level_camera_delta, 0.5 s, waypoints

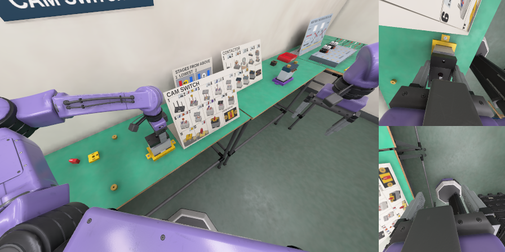R 426 330 289, 0 100 0, 65 0 -76, 94. L -134 473 335, 0 100 0, 58 0 -81, 56. Base. Camera 588, 0 77 63, 100 0 0

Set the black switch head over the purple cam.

R500500500 L500511500500500500490 B500500500
